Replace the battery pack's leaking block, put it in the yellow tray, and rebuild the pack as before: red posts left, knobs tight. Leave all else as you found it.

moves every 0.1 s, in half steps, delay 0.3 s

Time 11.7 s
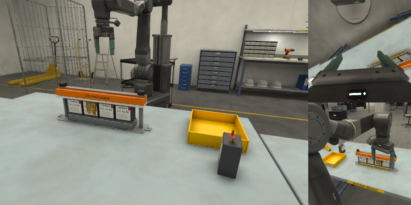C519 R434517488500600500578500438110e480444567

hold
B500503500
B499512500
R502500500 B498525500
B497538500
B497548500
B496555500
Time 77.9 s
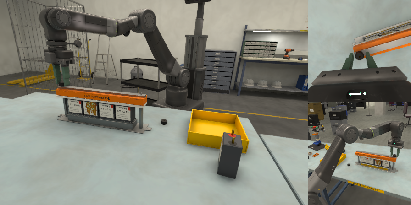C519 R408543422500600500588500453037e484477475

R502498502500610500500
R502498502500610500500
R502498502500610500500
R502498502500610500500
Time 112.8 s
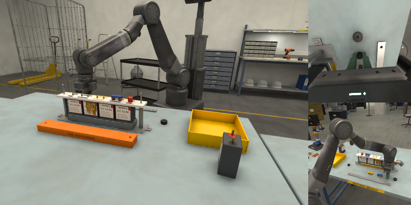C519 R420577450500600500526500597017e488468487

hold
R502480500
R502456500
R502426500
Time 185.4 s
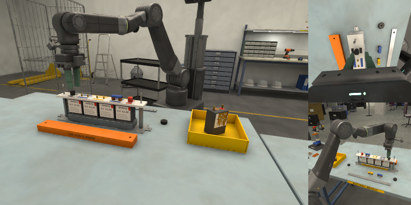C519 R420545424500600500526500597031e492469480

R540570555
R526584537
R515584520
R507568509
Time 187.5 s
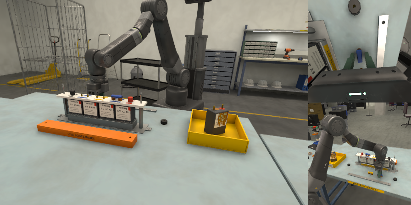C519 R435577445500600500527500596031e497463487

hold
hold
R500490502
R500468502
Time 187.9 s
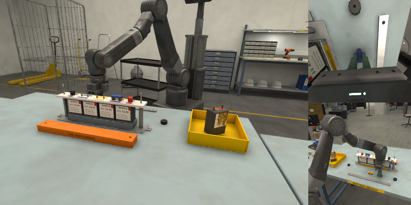C519 R435577445500600500527500596014e497463487

R502442502
R502418500
R501404492
R497402478
R494414458
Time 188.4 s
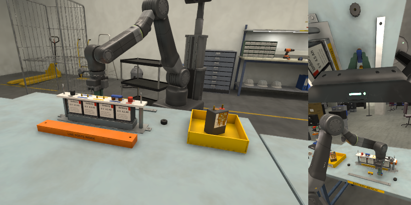C519 R435573445500600500527500596013e499461489

R490436433
R485458415500498500500
R484478407
R487494413
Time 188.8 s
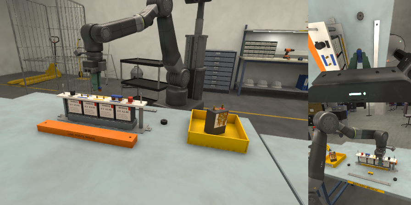C519 R435551440500600500527500596013e504458492

R491508437
R495512464
R498508486
hold
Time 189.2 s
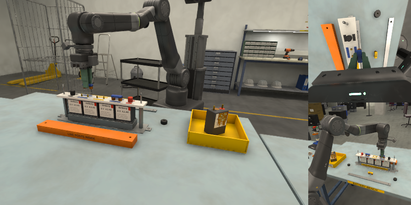C519 R431545421500600500526500597013e499465481

hold
R500504502
R500510502
R502514502
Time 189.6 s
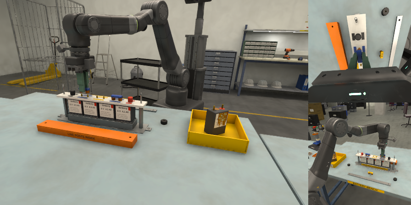C519 R431547416500600500526500597013e498468477

R502514502
R502514502
R502514502
hold
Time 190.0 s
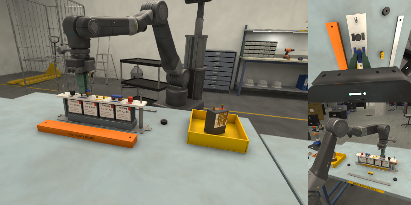C519 R430549416500600500526500597013e497468477

hold
hold
R502510500
R502514500
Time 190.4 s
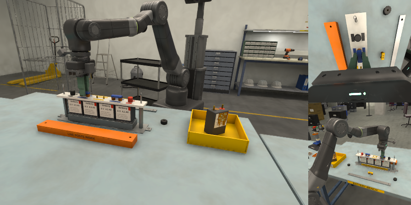C519 R431551416500600500526500597013e497469476

R502514502
hold
R502508502
R502504502
R502502502
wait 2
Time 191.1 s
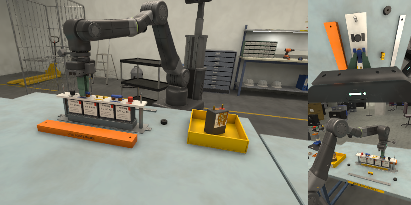C519 R431551416500600500526500597013e497469476

R502498502
hold
hold
hold
R502498502500500500518
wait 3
R500490502
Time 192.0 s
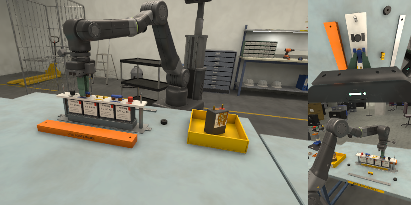C519 R431551416500600500526500597013e497469476

R502470502
R514458514
R542466540
R566484563
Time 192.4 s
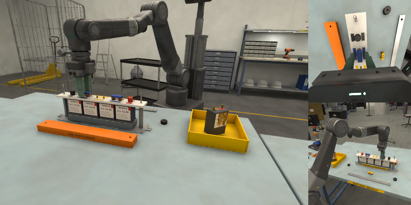C519 R431551416500600500526500597031e497468477

R575504572
R573526570
R564548565
R552566553
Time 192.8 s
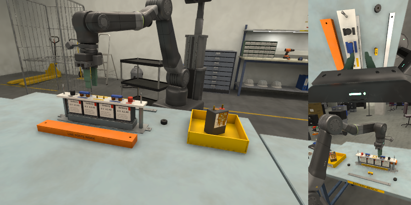C519 R438544424500600500526500597031e504461485

R538582535
R523586521
R510572511
R503548504
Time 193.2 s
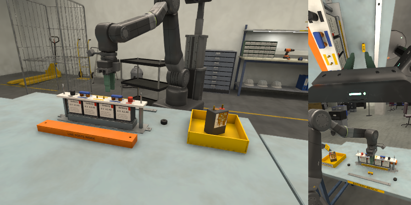C519 R452554438499600500526500597031e513454494

R500520502
R502504502
hold
hold
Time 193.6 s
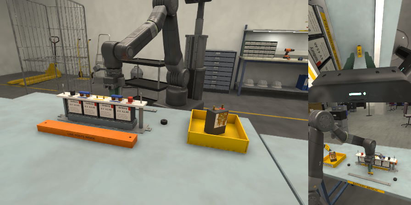C519 R455570440500600500526500597031e510456490

R500514500
R500528500500502500500
R500532500
R500526502
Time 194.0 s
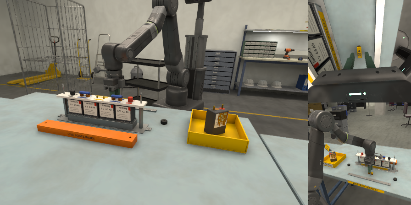C519 R455570440500600500526500597031e510456490

R500514502
hold
R502498502
hold
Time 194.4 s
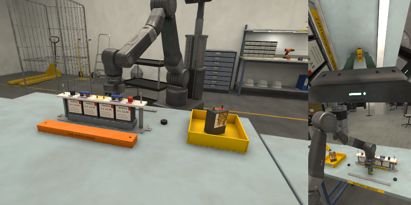C519 R455577440500600500527500596031e508458487

R502500502500500500468
hold
hold
hold
hold
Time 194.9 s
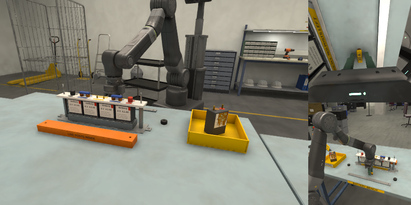C519 R455577440500600500527500596031e508459487

hold
R500494500
R500474500
R500450502
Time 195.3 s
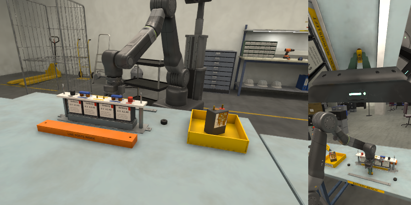C519 R455577440500600500527500596014e508459487

R502424502
R499408496
R496402484
R491408467
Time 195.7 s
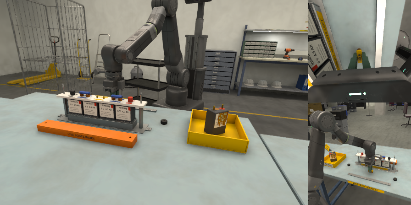C519 R455570440500600500527500596013e510457489

R486428444500498500500
R478452422
R475476411
R475490411
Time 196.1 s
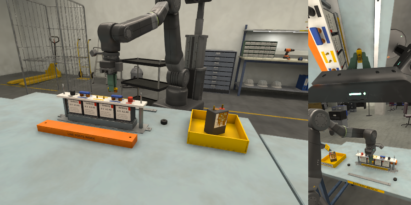C519 R453550435500600500527500596013e514454495

R482504432
R490514457
R495510481
hold
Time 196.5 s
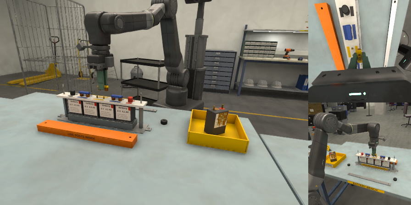C519 R448545416500600501526499597013e509460483

hold
hold
R500504502
R500510502
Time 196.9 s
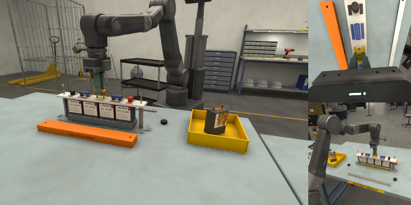C519 R447547412500600500526500597013e507463478

R502514502
R502514502
R502514502
R500514502
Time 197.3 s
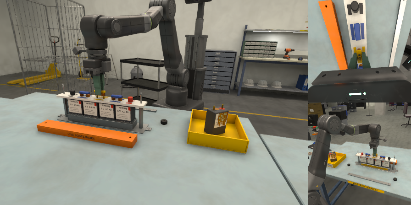C519 R447549412500600500526500597013e507464478

hold
hold
hold
R500508502
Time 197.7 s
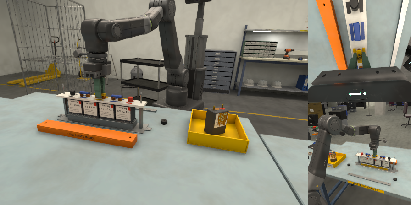C519 R447551412500600500526500597013e506464477

R500512502
hold
hold
R500506502
R500502502
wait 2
R500498502
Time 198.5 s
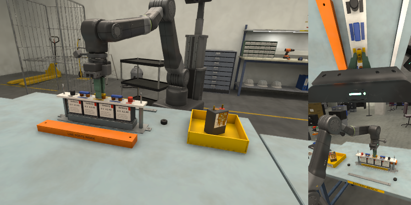C519 R447551412500600500526500597013e506464477

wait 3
R500498502500500500540
R500498502500500500540
R500498502500500500540
R500498502500500500540
R502500502500500500524
hold
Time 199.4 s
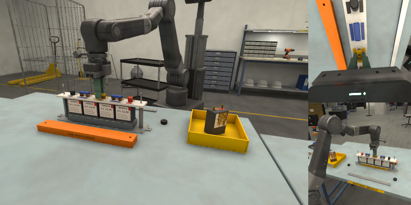C519 R447551412500600500526500597017e506464477

hold
hold
R500488502
R500468500
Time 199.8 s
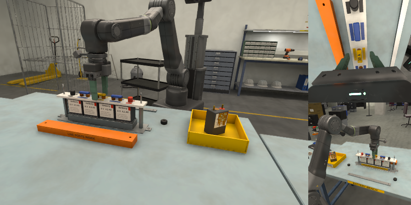C519 R447551412500600500526500597063e506464477

R496454484
R487454451
R478468422
R476490407
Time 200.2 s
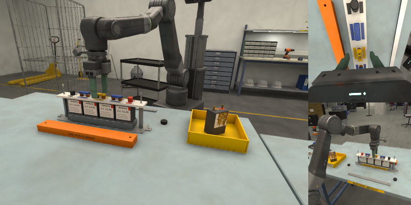C519 R447550412500600500526500597063e507464478

R477518410
R482554430
R487582455
R495594479
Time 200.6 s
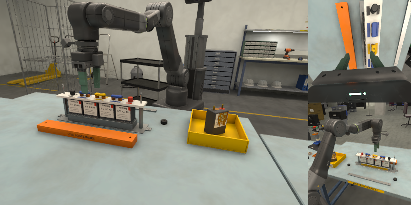C519 R443542396500600500526500597063e502473467

R499590494
R500570500
R500548502
R500520502
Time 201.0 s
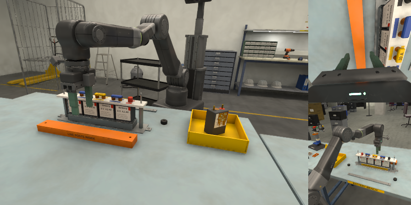C519 R440558385500600501526499597063e498485456

hold
hold
hold
R500518502
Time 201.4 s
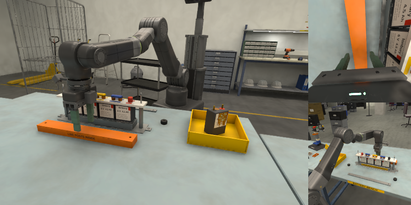C519 R440569385500600500526500597063e497488455

R500536502
R500540502
R500532502
R502518502
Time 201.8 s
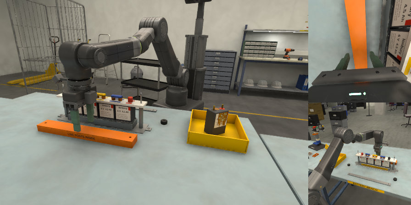C519 R440570385500600500526500597063e497488454

hold
R500496502
hold
hold
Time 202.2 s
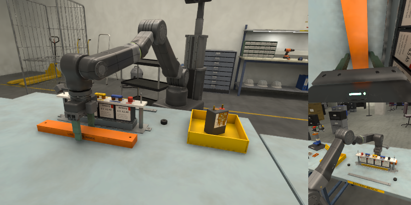C519 R440578385500600500526500597063e496490453

hold
R500498502500500500460
R500498502500500500460
R500498502500500500460
R502498502500500500460
R502498502498500500490
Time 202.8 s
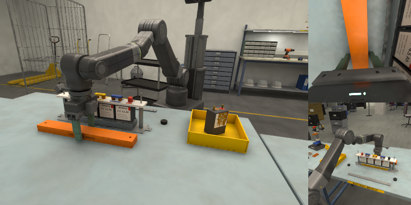C519 R440577385500600500526500597063e496490453

R500498502498500500490
R500486502500500500490
R500460502
R500428502
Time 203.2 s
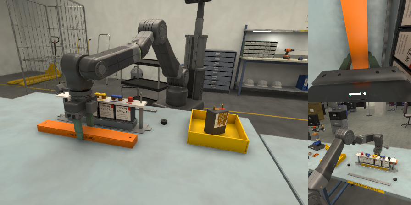C519 R440577385500600500526500597047e496490453

R500404502
R503394506
R506392513
R509398531
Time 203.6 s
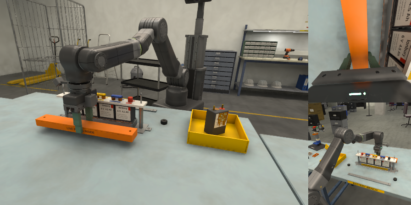C519 R440569385500600500526500597047e497487455

R514410555
R522432578
R526456593
R525480589
